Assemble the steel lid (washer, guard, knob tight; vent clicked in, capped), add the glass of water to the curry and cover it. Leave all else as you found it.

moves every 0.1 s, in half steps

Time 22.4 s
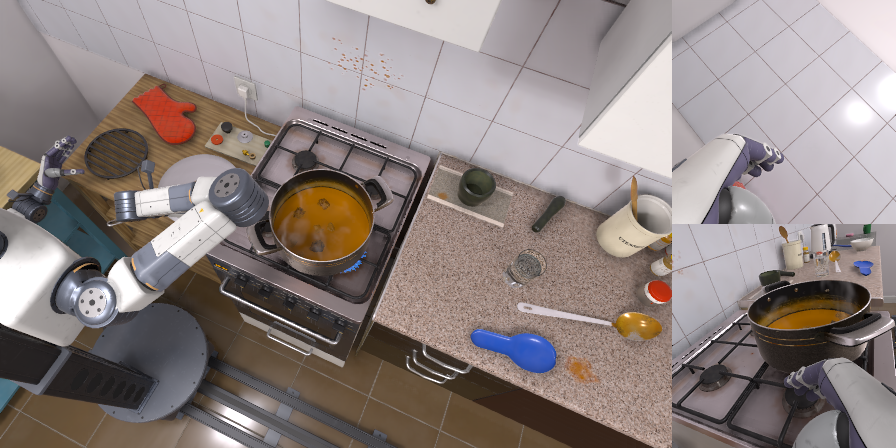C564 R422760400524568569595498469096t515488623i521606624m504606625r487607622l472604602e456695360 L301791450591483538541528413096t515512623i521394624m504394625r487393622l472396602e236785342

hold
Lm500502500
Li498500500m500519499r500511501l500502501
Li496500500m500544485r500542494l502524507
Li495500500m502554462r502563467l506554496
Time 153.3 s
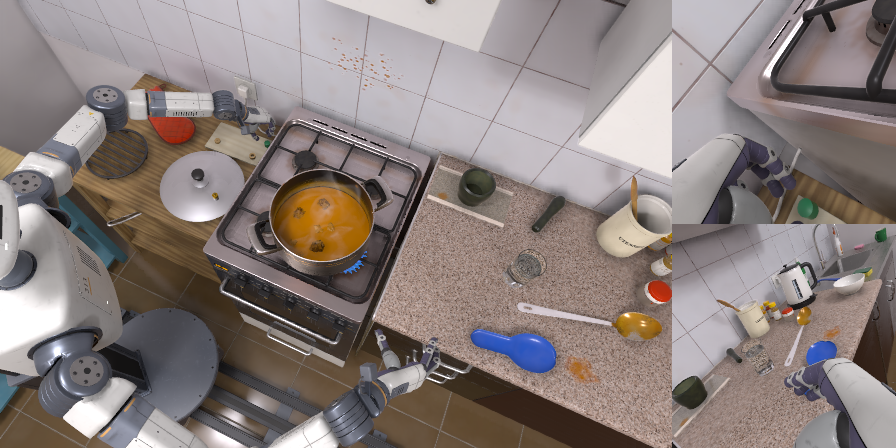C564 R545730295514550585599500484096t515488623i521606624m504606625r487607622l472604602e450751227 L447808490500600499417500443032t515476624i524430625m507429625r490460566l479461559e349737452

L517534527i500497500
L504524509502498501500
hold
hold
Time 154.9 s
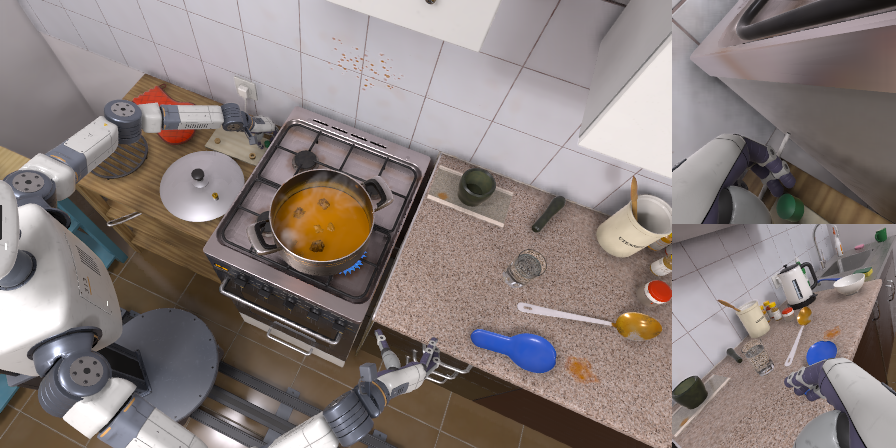C564 R545730295514550585599500484096t515488623i521606624m504606625r487607622l472604602e450751228 L448823492500600500419500442030t515475625i524430625m507430625r490460566l479461559e358745448

Lt500494500i500504500m500505500
Lt500495500i500504500m500505500
Lt500496500i500504500m500505500
Lt500496500i500504500m500505500
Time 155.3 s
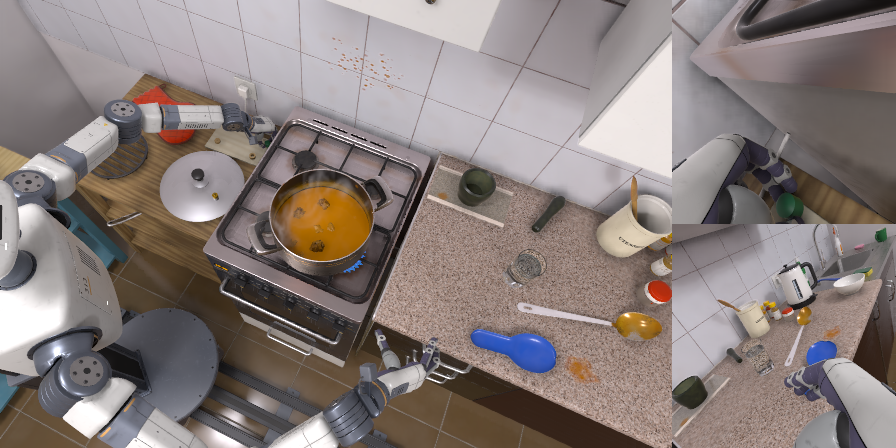C564 R545730295514550585599500484096t515488623i521606624m504606625r487607622l472604602e450751228 L448823492500600500419500442019t515470625i524435625m506437625r490460566l479461559e358745448

Lt500496500i500504500m500505500
Lt499500500i500504500m500501500
Li500504500m500500499
Li500505500
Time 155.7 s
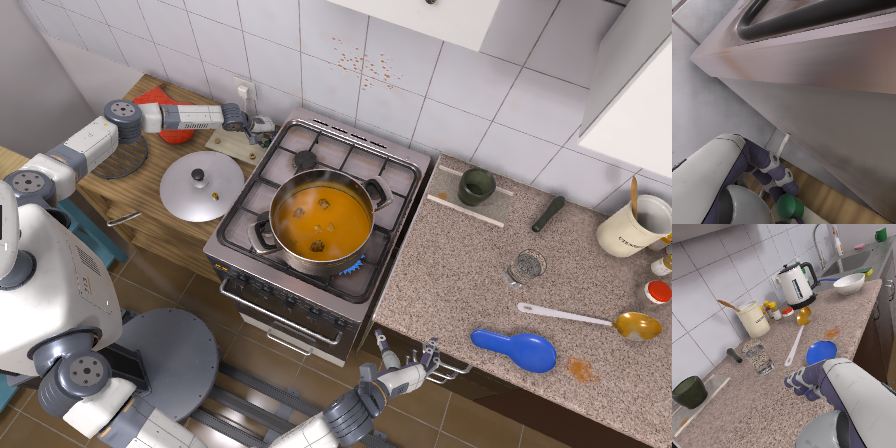C564 R545730295514550585599500484096t515488623i521606624m504606625r487607622l472604602e450751227 L448823492500600500419500442017t515470625i524439626m507437625r490460566l479461559e358745448

Lt500495499i500501500m500503499
Lt501490497i499501499m500505499r500500498l500499499
Lt502486496i499503498m499506498r500500497l501500497
Lt502490498i499503499m499504499r500500497l501499497
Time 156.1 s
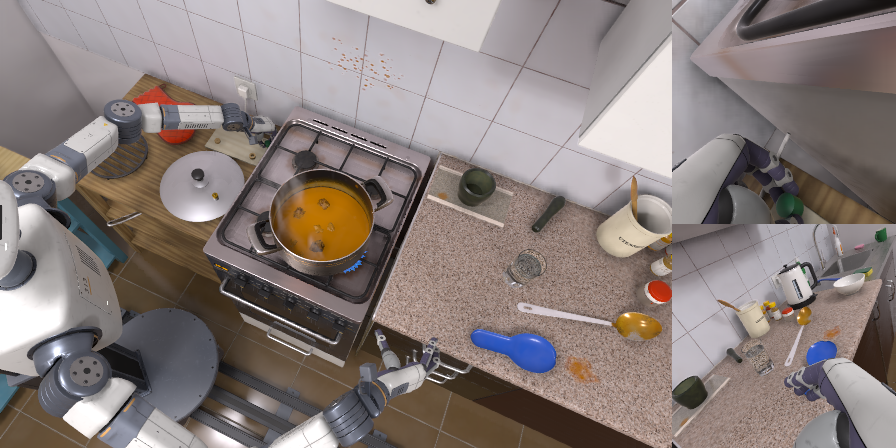C564 R545730295514550585599500484096t515488623i521606624m504606625r487607622l472604602e450751228 L448823492500600500419500442014t515468624i524438625m506438625r490460564l479461557e358745448

Lt501492498m500505498r500500497
Li499504499r500500497l501499498
Lr500500497l500500498
hold
L500490500t500492498r500499497l500500498
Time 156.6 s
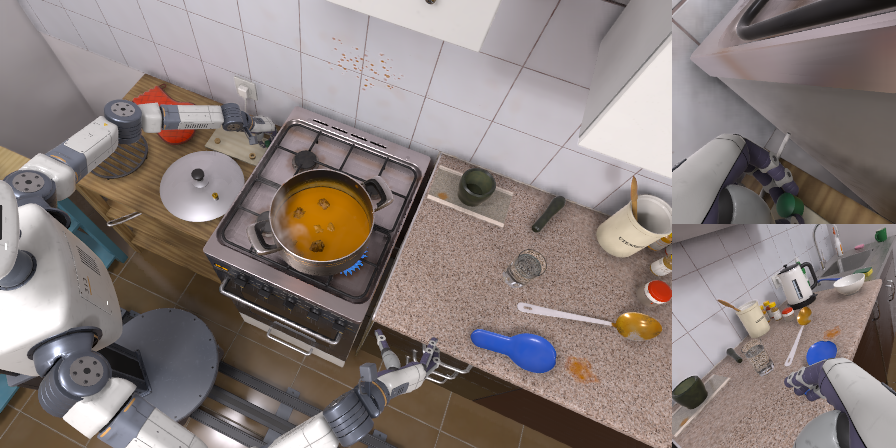C564 R545730295514550585599500484096t515488623i521606624m504606625r487607622l472604602e450751228 L448823492500600500419500442015t516468624i523438625m507439625r490460560l479460554e358745448

L500470500
L496450493e477466517
L485440477r500499499l500499499
L471446455
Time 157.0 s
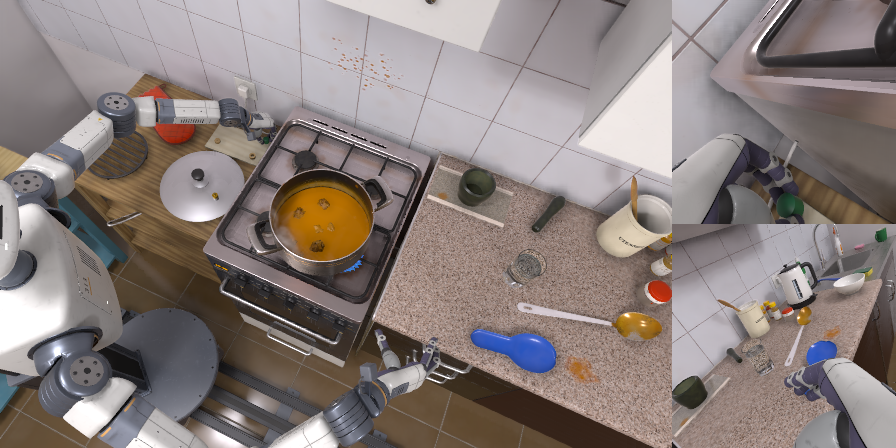C564 R545730295514550585599500484096t515488623i521606624m504606625r487607622l472604602e450751228 L447815490500600500419500442015t516468624i523438625m507439625r490459558l479460553e353740451

L454460432
L446478417t500490497i500505498m499506498r499499499l500499499
L443488412t500489497
L441494410r500499499
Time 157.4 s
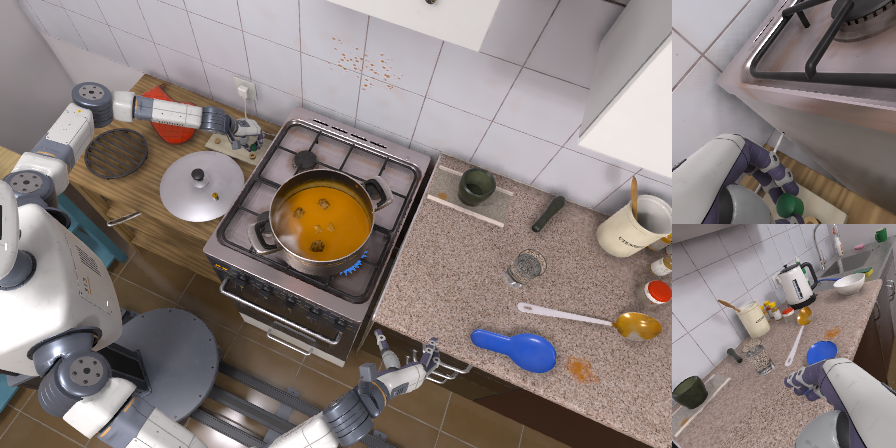C564 R545730295514550585599500484096t515488623i521606624m504606625r487607622l472604602e450751228 L437809475500600501419501442014t515468624i524439625m506439625r490458557l478458552e338736454

L441496410r500499499
L443494410i499505499
L442494408t500489497e452486500
L441494410
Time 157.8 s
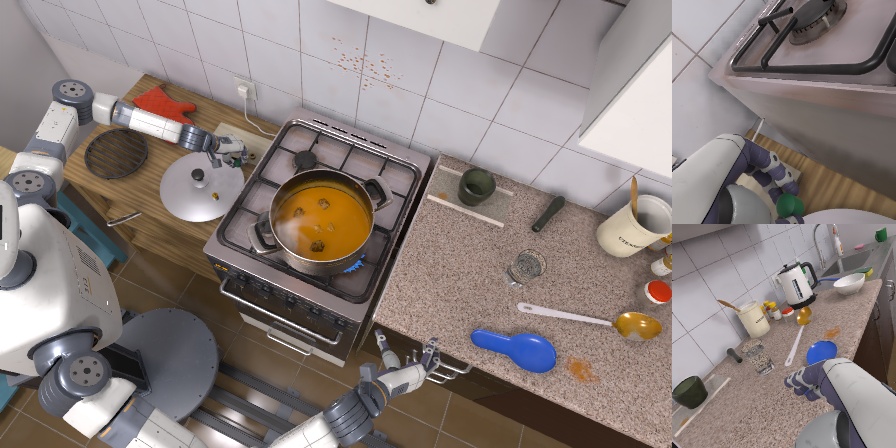C564 R545730295514550585599500484096t515488623i521606624m504606625r487607622l472604602e450751228 L425808457500600501419501442014t515468624i524439625m506439625r490457556l478458551e326734454

L443494412
L443496412
L446498417
L455506430t500491498i499504499
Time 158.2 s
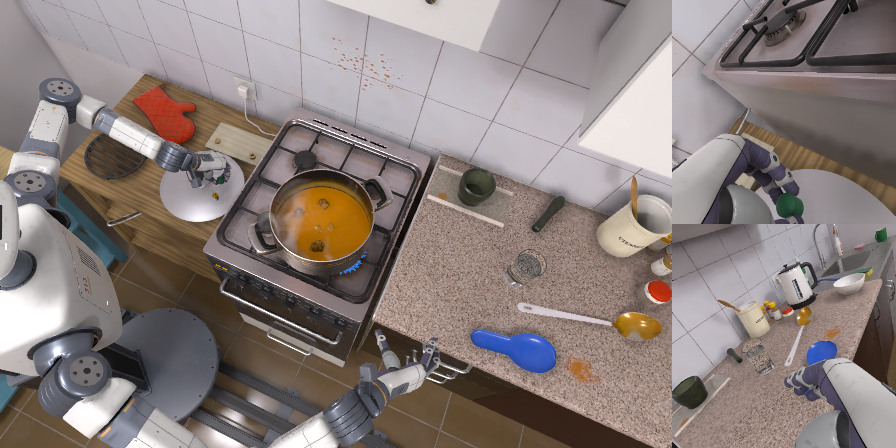C564 R545730295514550585599500484096t515488623i521606624m504606625r487607622l472604602e450751228 L413807439500600501419501442014t515468624i524439625m506439625r490457556l478458551e319733453

L473514455t500489497m500506497
L487516478t500490497
L496510493t500492498i499503499m500505498
hold
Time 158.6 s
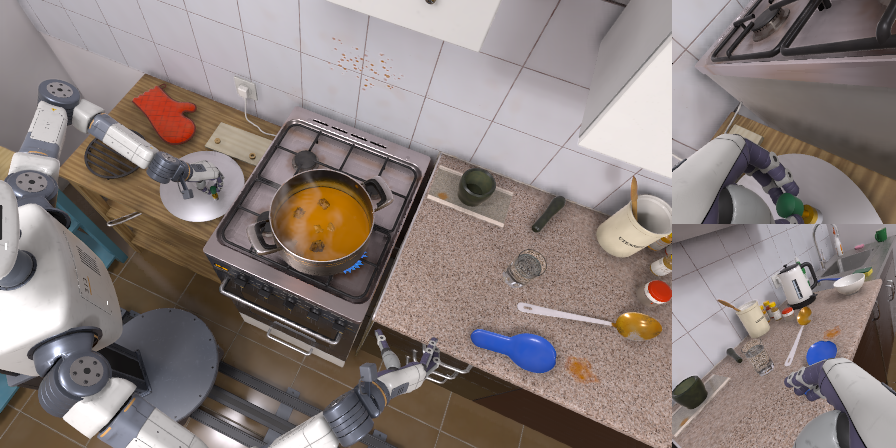C564 R545730295514550585599500484096t515488623i521606624m504606625r487607622l472604602e450751228 L409809433500600500419500442014t515468625i523439625m506439625r490457556l478458551e317734453

hold
L500506500
L501514498499500502500
L499518498
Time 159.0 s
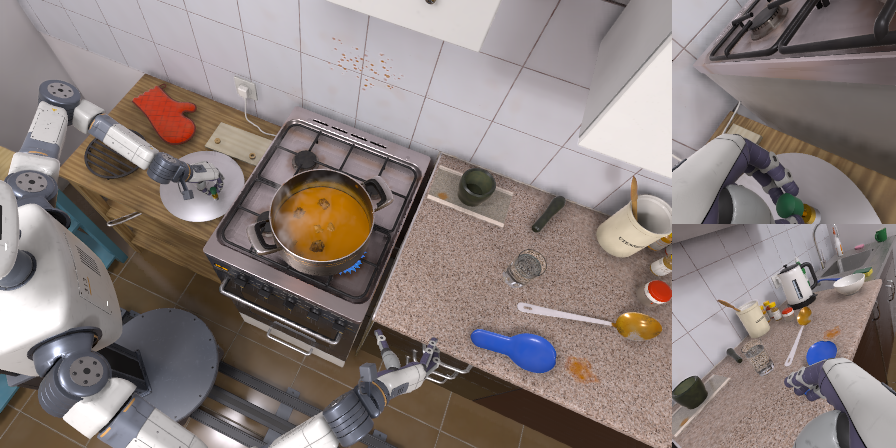C564 R545730295514550585599500484096t515488623i521606624m504606625r487607622l472604602e450751228 L409810432500600500419500442014t515468625i523439625m506439625r490457556l478458551e318734453

L498514499
L498512501
L500510500
L500508500
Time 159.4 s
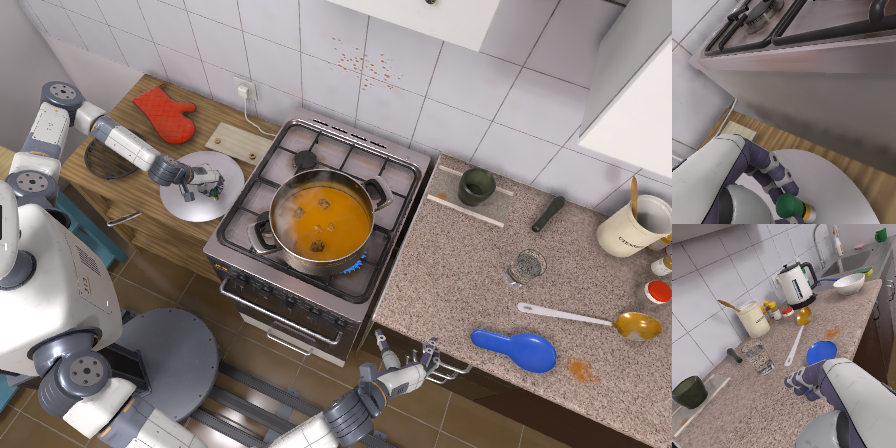C564 R545730295514550585599500484096t515488623i521606624m504606625r487607622l472604602e450751228 L409813432499600500419499442014t515468625i523439625m506439625r490457556l478458551e319735453

L500506500t499491497i500504499
L500506500500500500500t500490497m500505498
L500504500t500488497i499505499m500506498
hold
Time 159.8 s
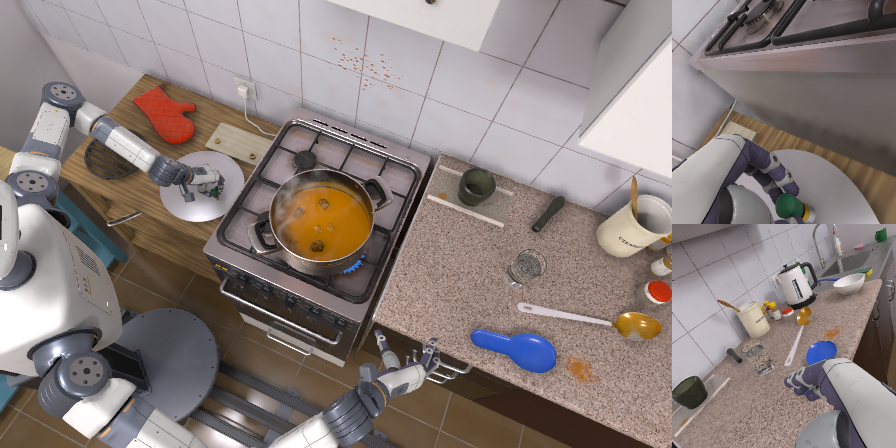C564 R545730295514550585599500484096t515488623i521606624m504606625r487607622l472604602e450751227 L409813432499600500419500442014t515468624i524439625m506439625r490457556l478458551e319735453

Lt500494499i500502499m500503499
Lt500500499i501500500m500500499
Lt500502500i500498500m500498500
Lt500504500i500496500m500496500
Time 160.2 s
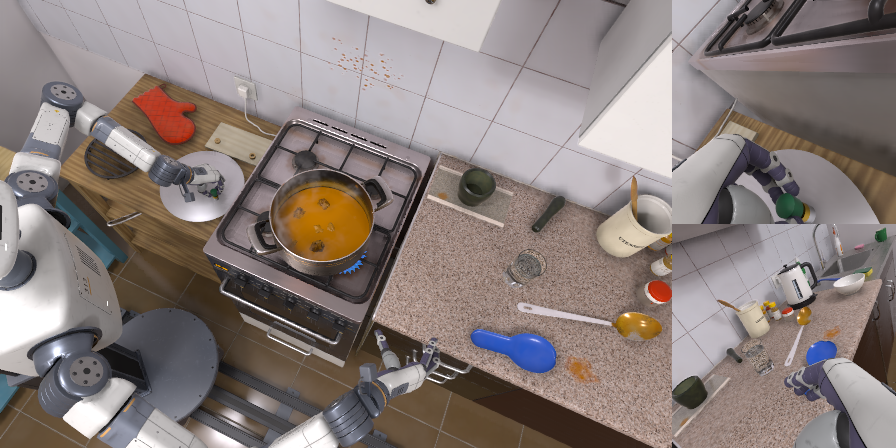C564 R545730295514550585599500484096t515488623i521606624m504606625r487607622l472604602e450751227 L409813432499600500419500442016t515470624i524439625m506438625r490457556l478458551e319735453

Li500496500
Li500497500r500500501
Lm500499500r500500503l500500503
Li500499500m500499500r500501504l501502505
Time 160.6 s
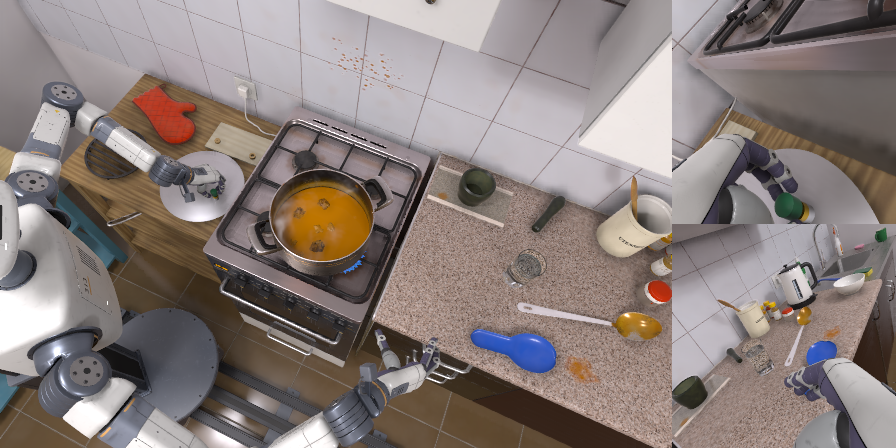C564 R545730295514550585599500484096t515488623i521606624m504606625r487607622l472604602e450751228 L409813432499600500419500442023t514473625i524435625m506435625r490457557l478458552e319736453

Lr500504504l500501503
Lr500502505l501502504
L500492500r500499504l501501504
L500482500r500499503l501501503
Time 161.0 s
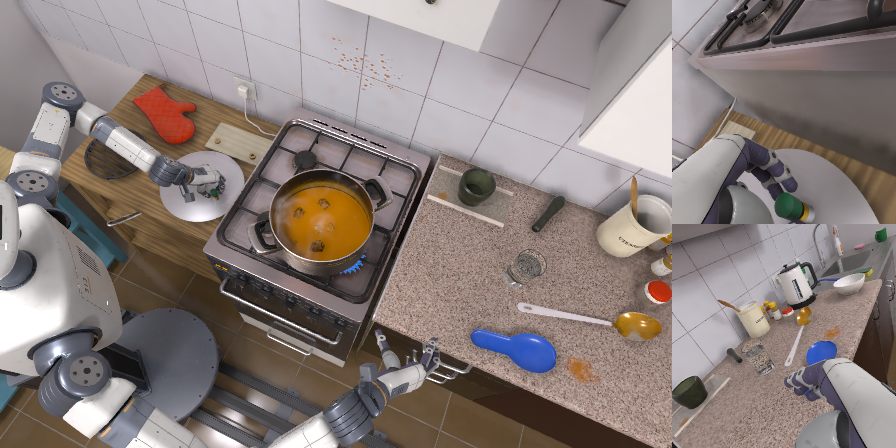C564 R545730295514550585599500484096t515488623i521606624m504606625r487607622l472604602e450751228 L409813432499600500419499442024t514473625i524434625m506434625r490460563l479461558e319735453

L498474499t501494500i500505500m500504501r500500503l500500502
L498474501r500501502
L499480502t500494500i500505500m500505500
L500490500t500495500i500505500m500506500
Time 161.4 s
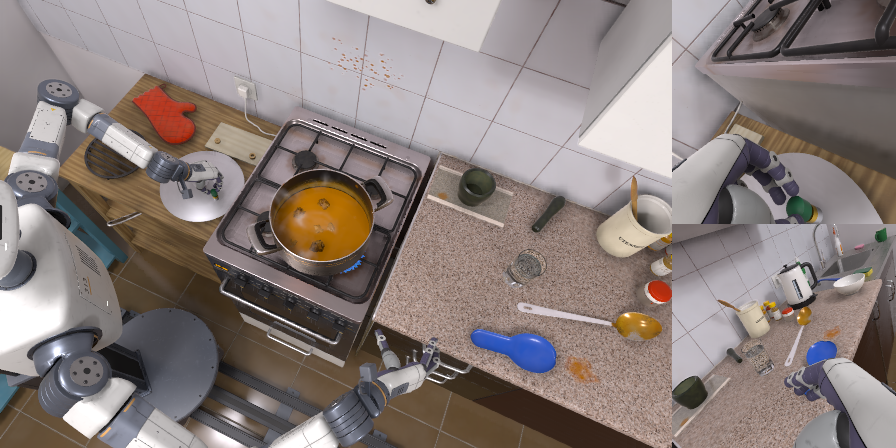C564 R545730295514550585599500484096t515488623i521606624m504606625r487607622l472604602e450751228 L409808432499600500419500442014t515467625i524439625m506438626r490460566l478461560e317733453

L500498500t500495500i500505500m500506500
L500504500t500495500i500506500m500506500
L500508500t500495500i500506500m500506500
L500514500t500495500i500506500m500506500
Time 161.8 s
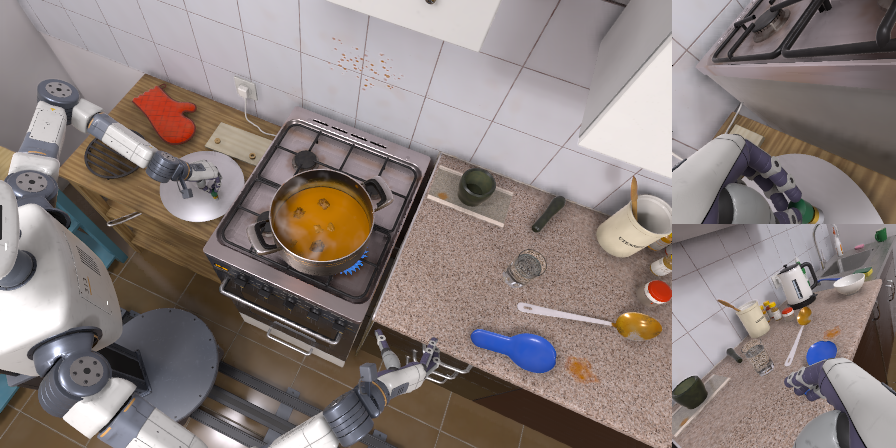C564 R545730295514550585599500484096t515488623i521606624m504606625r487607622l472604602e450751228 L409808433499600500419500442001t515462625i524445626m506446626r490460566l478461560e317734453

L501518498t501491497i499505498m500504498
L501520498498500499500t502482493i498508496m500508495r500500498l500500498
L498522499t501489496i498505498m500505497r500500497e506502500
L498524501t501493498i499504499m500502500l501500498e506498502
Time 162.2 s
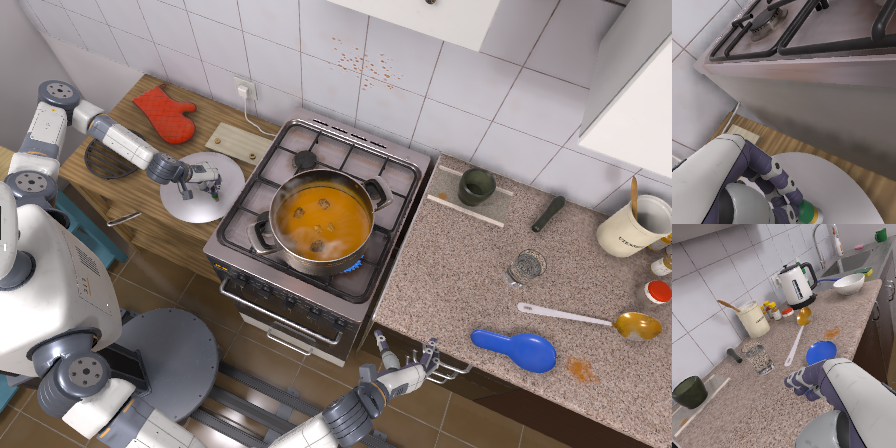C564 R545730295514550585599500484096t515488623i521606624m504606625r487607622l472604602e450751227 L409810432501600500419500442000t515458624i524448625m507450624r490460564l478461558e318734453

L497526503e506506500
L497530505e504510499
L497534505
L497538505
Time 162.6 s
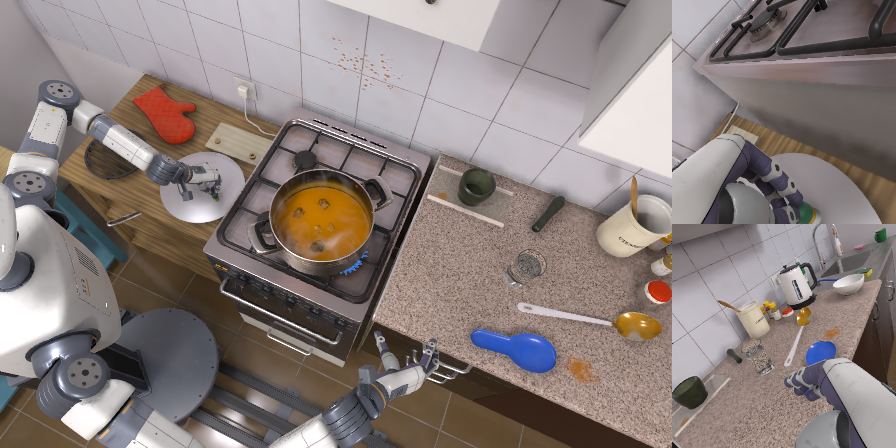C564 R545729294514550586599500484096t515488623i521606624m504606625r487607622l472604602e450751227 L409810432501600500418501442000t514460624i524449625m506452623r490460563l479461557e318734453

L495540505
hold
L494536507
L494526507
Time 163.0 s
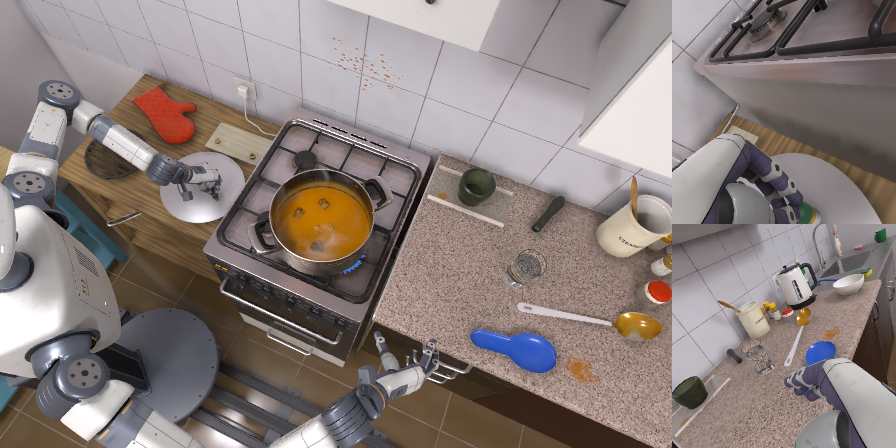C564 R545730294514550586599500484096t515488623i521606624m504606625r487607622l472604602e450751227 L409810432501600500418501442000t514460624i524449625m506452623r490460563l479461557e318734453

L495514505t501496499i499499500m500496502
L497504505t501510501i502486502m501483504r500500501l500500501
L497494505t500527501i501472501m501470503r500500502l500500502
L497488503t500532500i500471500m501467502
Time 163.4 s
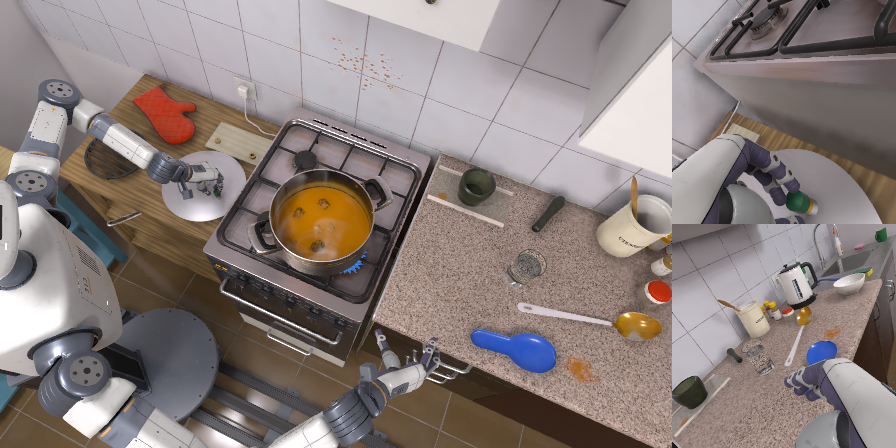C564 R545730295514550585599500484096t515488623i521606624m504606625r487607622l472604602e450751228 L409809432500600499419499442031t515476626i525429627m507431626r490460565l479461559e318733453

L500480500i498480499m500472500r500500502
L502472501i499491499m499488499
L500466500m499497499
L499468502m500501500
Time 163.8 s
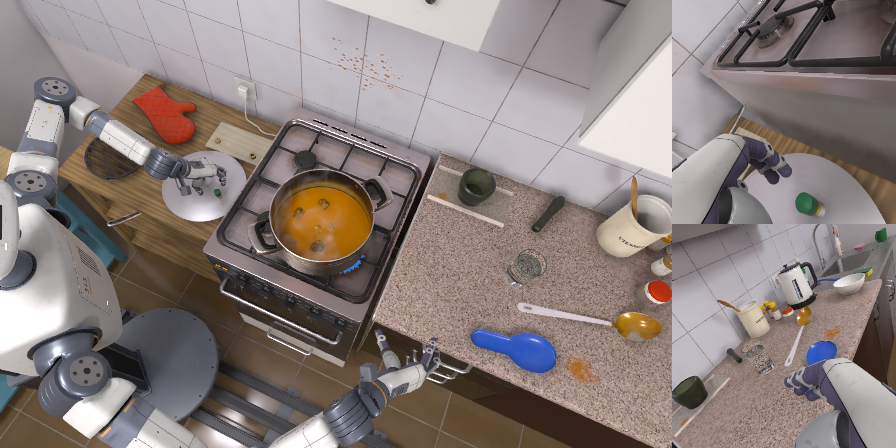C564 R545730295514550585599500484096t515488623i521606624m504606625r487607622l472604602e450751227 L409804432500600500419500442062t515492624i524415626m506414625r490460566l479461559e316732453

L500476500m500501500
hold
L500498500
L500500500
hold
L498498501t500499500
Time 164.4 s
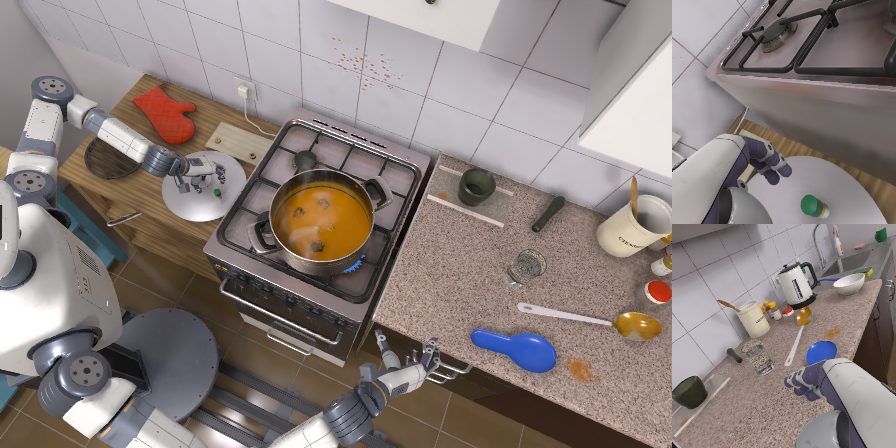C564 R545730295514550585599500484096t515488623i521606624m504606625r487607622l472604602e450751227 L409801432500600500419500442062t515492624i524415626m506414625r490460566l479461559e316730453

L490484514t500494500i500502500m500503500r500500499
L478472527t500499500i500499500m500501500r499500500
L466468543499498498500i500500499r499500500
L457476553495498497500r500500501
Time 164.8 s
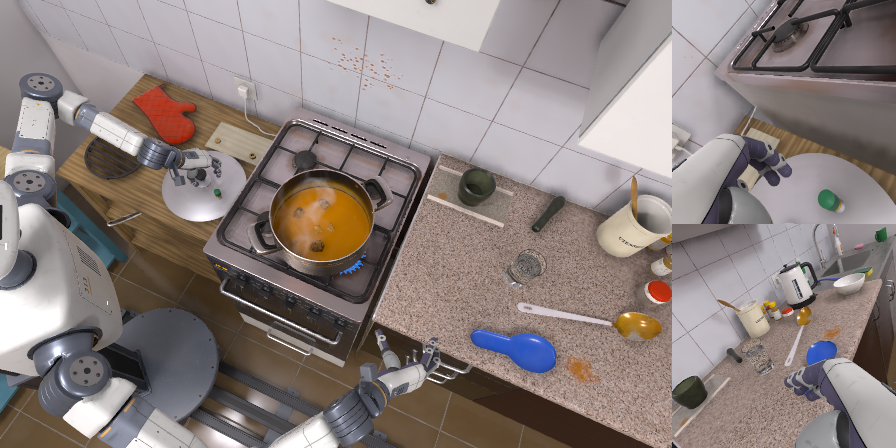C564 R545730295514550585599500484096t515488623i521606624m504606625r487607622l472604602e450751227 L405797437500600499419500441059t515490624i524415625m506416625r490460566l479461559e309726452

L444486568491496494500i500501500
L435494580490496491500
L429498587490494491500
L429498587488494491500
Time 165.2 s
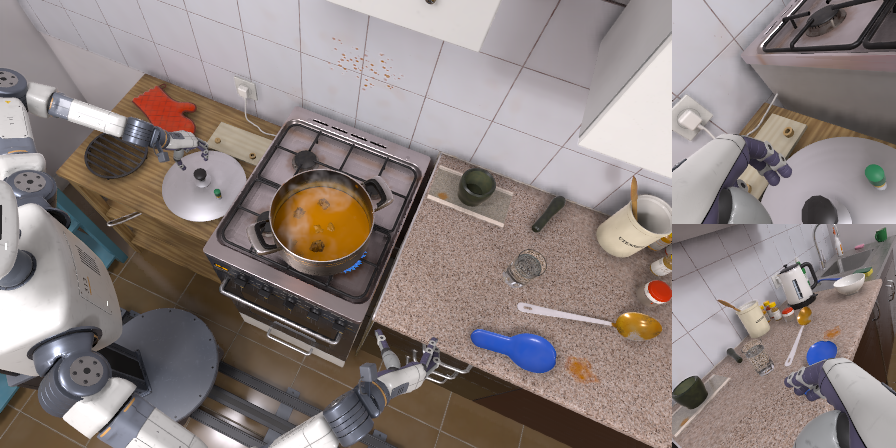C564 R545730295514550585599500484096t515488623i521606624m504606625r487607622l472604602e450751227 L393795452505600493421500439060t515491624i524416625m506415625r490460567l479461559e292717446

L429500587488494491500e443468464
L429498587488494491500
L429498587488494491500
L430498585488494491500
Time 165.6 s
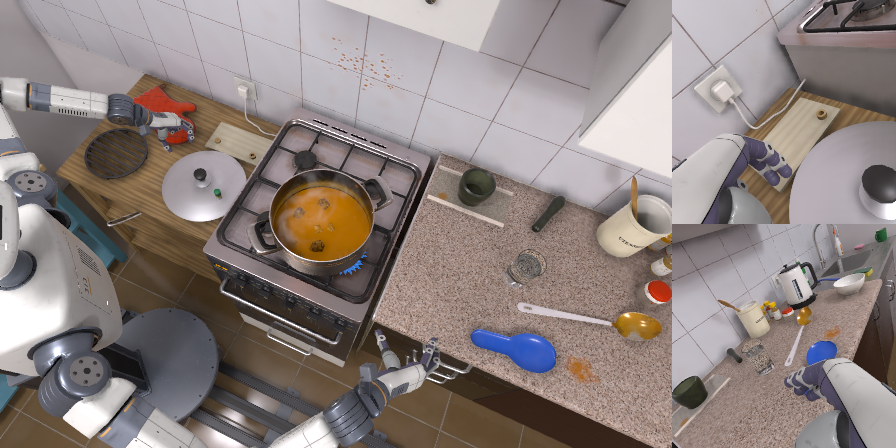C564 R545730295514550585599500484096t515488623i521606624m504606625r487607622l472604602e450751228 L378794470513598484423500436060t515491624i524416625m506415625r490460567l479461559e283711439

L432500585490494489500
L435498582490494489500e481510487
L438498577490494491500
L445498566489496493500
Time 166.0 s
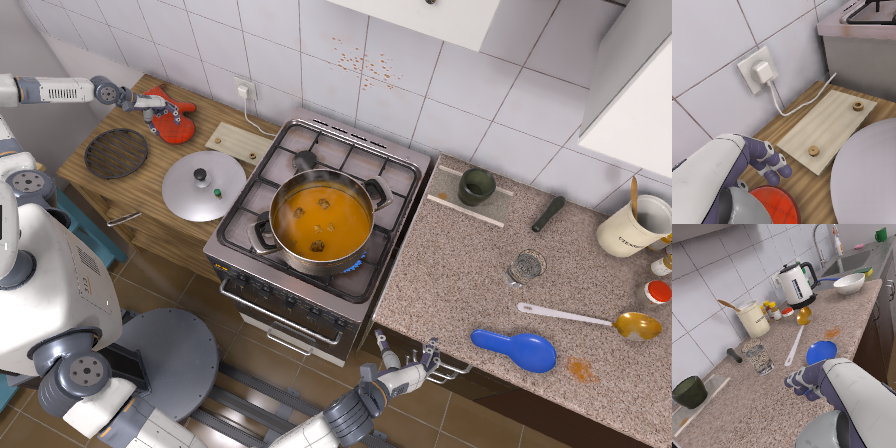C564 R545730295514550585599500484096t515488623i521606624m504606625r487607622l472604602e450751227 L365794486520595478426500432060t515491624i524416625m506415625r490460567l479461559e279711436

L458500549493498494500
L475500531
L488500513499500498500
hold
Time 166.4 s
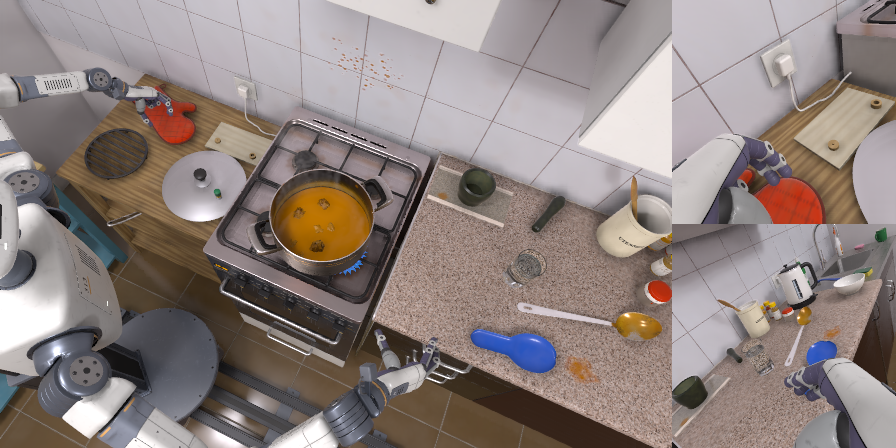C564 R545730295514550585599500484096t515488623i521606624m504606625r487607622l472604602e450751227 L359794494523594475427500432060t515491624i524416625m506415625r490460567l479461559e279714436

L500500500
hold
hold
hold
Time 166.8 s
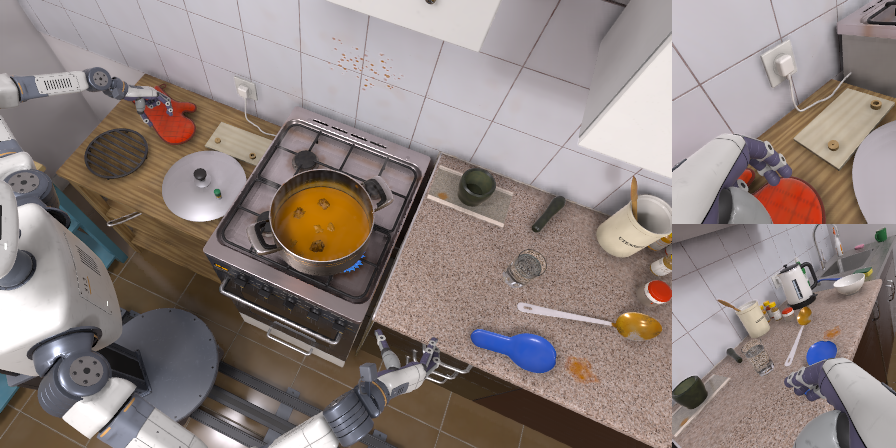C564 R545730295514550585599500484096t515488623i521606624m504606625r487607622l472604602e450751227 L359794494524594475427500432060t515491624i524416625m506415625r490460567l479461559e279714436

hold
B503497502
B508490506
B515481510
B521473514
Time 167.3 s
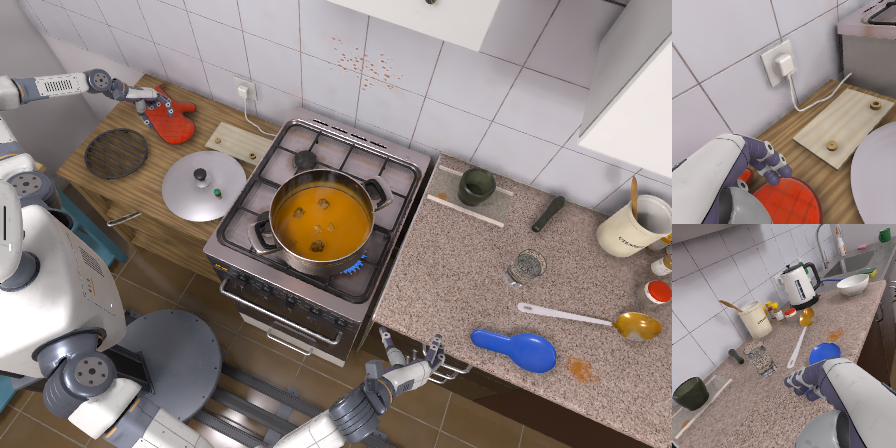C564 R549729296513550586599500485096t515488623i521606624m504606625r487607622l472604602e456751227 L360794492524594475428500430060t515491624i524416625m506415625r490460567l479461559e281714433

B527466518
B531459522
B534453524
B536449527
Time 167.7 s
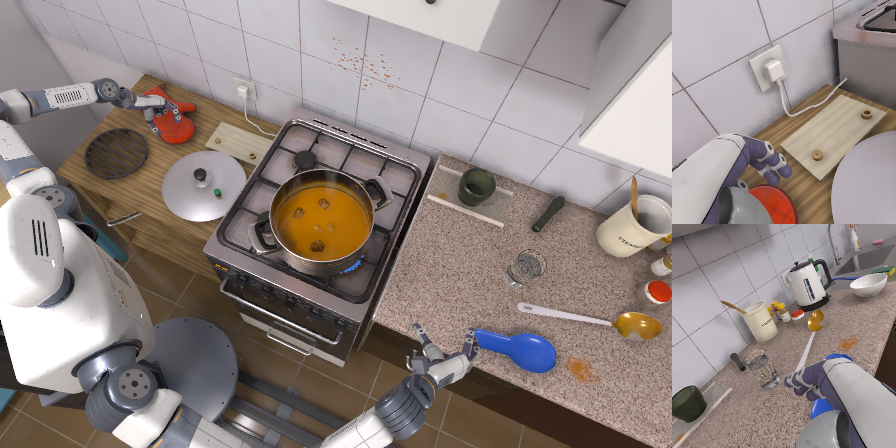C564 R569729300508550586600500491096t515488623i521606624m504606625r487607622l472604602e480751225 L368794484526594477432500426060t515491624i524416625m506415625r490460567l479461559e293714421

B538445528
B538442530
B537440530
B535441530
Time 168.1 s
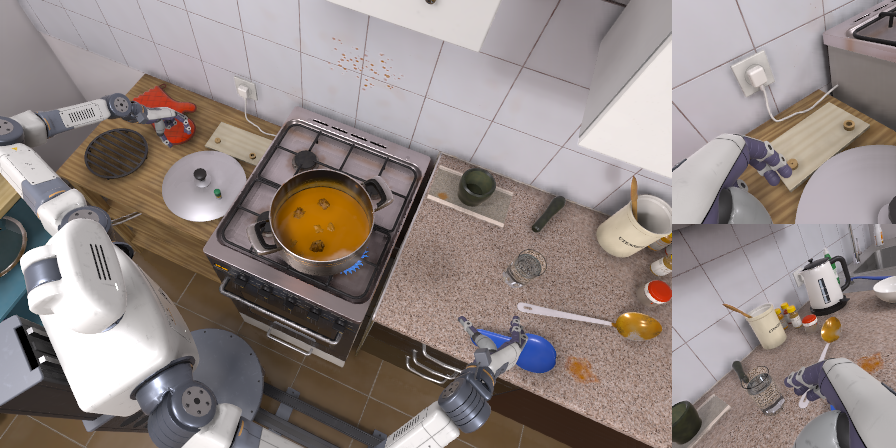C564 R595730306500550587600500500096t515488623i521606624m504606625r487607622l472604602e512751224 L379794472527594479439500421060t515491624i524416625m506415625r490460567l479461559e309714402

B532443528
B528446526
B525450524
B522455522
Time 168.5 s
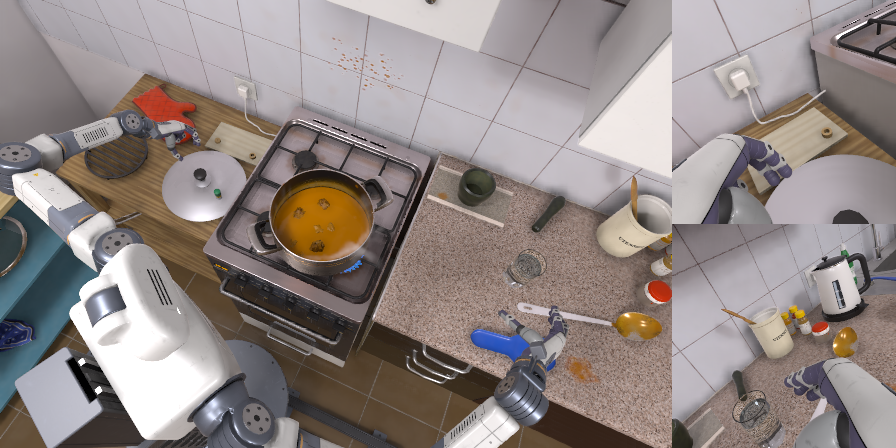C564 R615730310494550586600500507096t515488623i521606624m504606625r487607622l472604602e541751223 L388794461529594481445500417060t515491624i524416625m506415625r490460567l479461559e325714384

B518462519
B513470515
B509478510
B506487506
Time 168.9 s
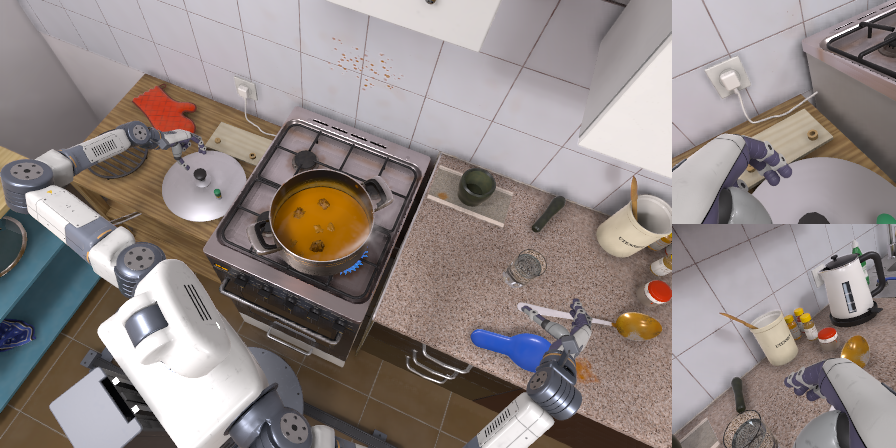C564 R630730313489550586599500512096t515488623i521606624m504606625r487607622l472604602e557751222 L395794452530594483449500414060t515491624i524416625m506415625r490460567l479461559e334714374

hold
hold
hold
Lr500500499
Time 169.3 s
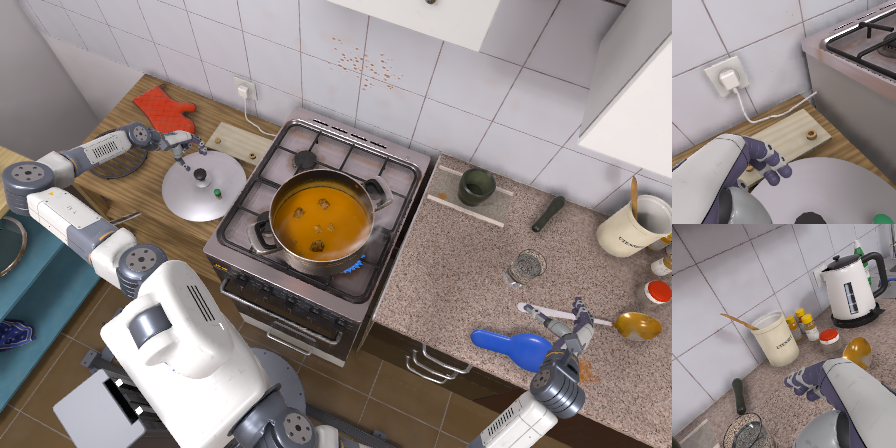C564 R630730314489550586599500513096t515488623i521606624m504606625r487607622l472604602e559751222 L395794451530594483450500414060t515491624i524416625m506415625r490460567l479461559e335714373

hold
hold
hold
hold
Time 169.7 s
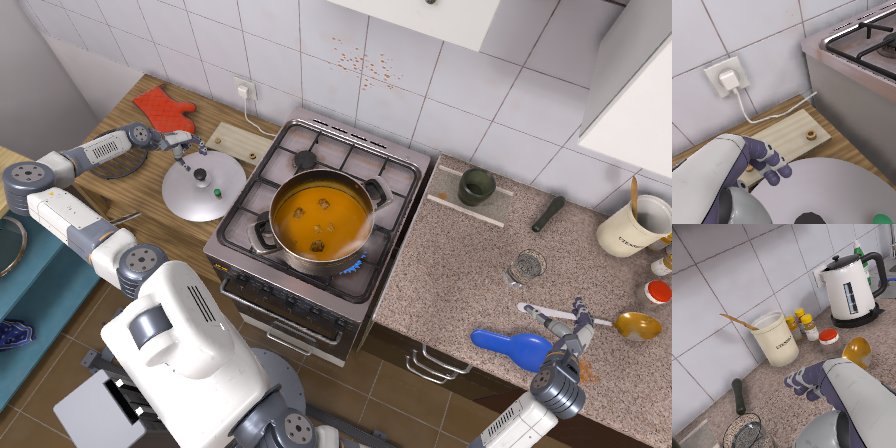C564 R631730314489550586599500513096t515488623i521606624m504606625r487607622l472604602e559751222 L395794451530594483450500414060t515491624i524416625m506415625r490460566l479461559e335714373

R517500513506494502500
R538504527514488504500
R558516540523480506500
R563530544526478505500
